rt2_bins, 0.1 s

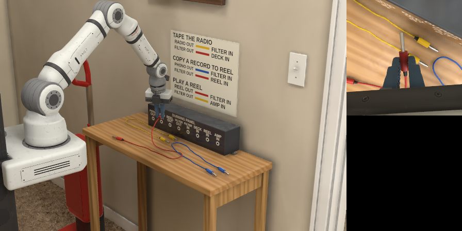R 662 171 115, 14 11 -98, 59 -81 0, 12. Camera -571 -1616 879, 56 76 -33, 81 -59 0

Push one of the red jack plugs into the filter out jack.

0 128 122 126 128 128 113 255
